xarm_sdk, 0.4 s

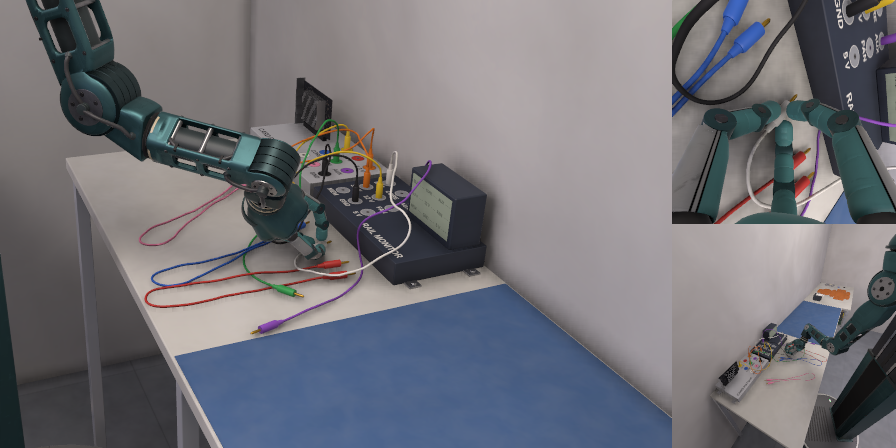R 379 -289 17, 72 -11 -69, 21 -91 37, 10, tips 0 -13 152, 10 6 153, -13 7 153. Base. Camera -589 -1072 677, 71 54 -45, 63 -77 6
arm.set_servo_cartesian([378.7, -288.8, 16.6, 151.9, -38.7, 31.8])
arm.set_gripper_position(55)
arm.move_thumb(0.0, -12.7, 152.3)
arm.move_index(10.3, 5.9, 152.8)
arm.move_middle(-12.7, 7.3, 152.8)
base.move(0.0, 0.0, 0.0)

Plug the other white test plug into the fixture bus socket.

arm.set_servo_cartesian([379.3, -289.3, 14.0, 152.2, -38.5, 31.4])
arm.set_gripper_position(24)
arm.move_thumb(0.0, -12.5, 150.7)
arm.move_index(7.7, 4.2, 149.9)
arm.move_middle(-8.7, 5.3, 149.7)
